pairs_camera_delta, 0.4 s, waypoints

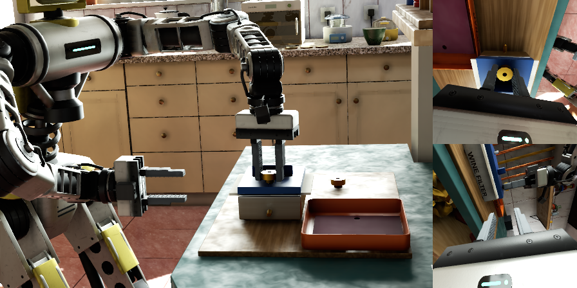R -72 81 1387, 98 -1 -19, -5 -97 -22, 40. L 101 58 1378, 6 97 23, -93 -3 37, 31. Base. Camera 469, -6 -97 -22

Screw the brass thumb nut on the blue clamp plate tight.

R: position x=+0 y=+0 z=+0 | L: position x=+0 y=+0 z=+0 rotation rx=+2.9 ry=+47.5 rz=+11.0 grip=-30 | base forward=+0 left=+0 turn_left=+0.0
